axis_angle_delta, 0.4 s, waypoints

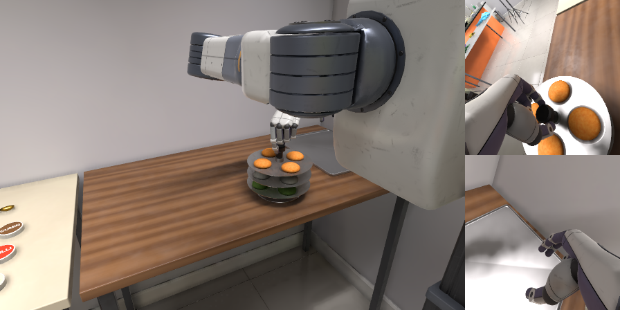R 590 -328 154, 0 0 -100, 16 -99 0, 66, tips 15 6 124, 24 87 126, 6 87 125, -10 40 66, -21 39 59. L 432 11 154, 0 -1 -100, 55 -83 1, 18, tips 16 -24 124, 15 -69 125, 7 -45 63, -10 -43 56, -22 -42 51. Base. Camera -208 463 484, 83 -38 -42, -43 -90 -3

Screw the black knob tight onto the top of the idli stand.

right position: 0.0 0.0 0.0; rotation: 0.20 -0.94 0.26 0.1; gripper: 6.6; thumb: 0.0 0.0 0.0; index: 0.0 0.0 0.0; middle: 0.0 0.1 0.0; ring: 0.0 0.0 0.0; little: 0.0 0.0 -0.1
left position: -0.1 -0.1 -0.1; rotation: 0.00 0.01 1.00 48.5; gripper: 3.6; thumb: -0.1 1.2 0.0; index: 0.0 -1.5 0.0; middle: 0.0 0.1 0.6; ring: 0.0 0.2 0.7; little: 0.1 0.3 0.4
base: 0.0 0.0 0.0
